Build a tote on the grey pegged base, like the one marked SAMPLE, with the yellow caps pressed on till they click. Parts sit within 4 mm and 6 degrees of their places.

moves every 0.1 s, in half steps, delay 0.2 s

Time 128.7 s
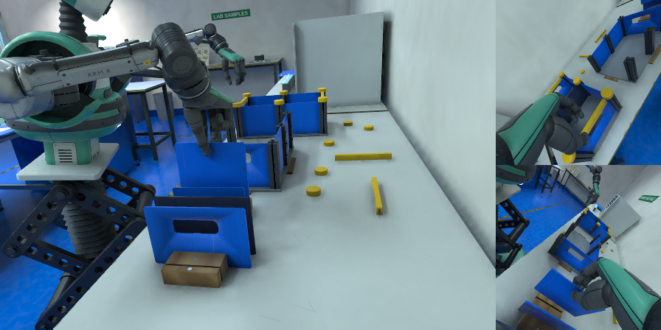C521 R477545410501600507523493597000t515539625i524553626m506553626r490540561l479539555e396512357 L487545607501600498420501560026t515474624i523433626m506433625r490460566l479461559e388508612

R499418572499528502500r500501497l500500498
R499448607498542499500
R501468631499550497500
R499482642499556497500r499501499l500501499
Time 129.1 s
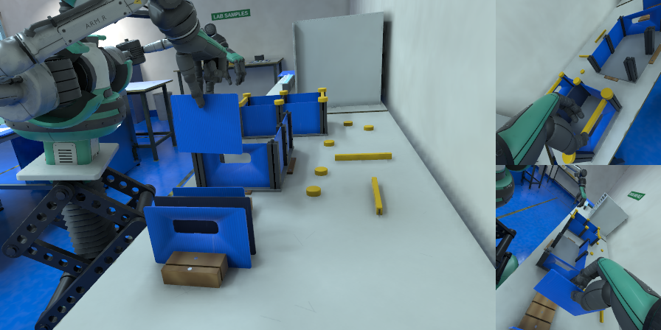C521 R477527423502600505540494592000t515539625i524553626m506553626r491540558l479539553e403512357 L487545607501600499420501560026t515474624i523433626m506433625r490460566l479461559e388508612

R500490644499556497500
R500494647499558497500
R502498648499558497500r500501499l500501499e680474577
R502498648499558497500e682454616
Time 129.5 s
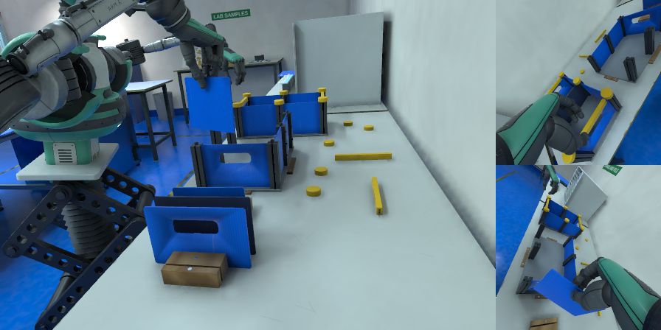C521 R476524452505600502572495570000t515539625i524553626m506553626r490541557l479540552e426510362 L486545607501600499420501560026t515474624i523433626m506433625r490460566l479461559e388508612

R500498647499558497500e664436650
R499498646498558499500r500502499
R498496648497558498500e599418692
R498498648497556498500e548392697
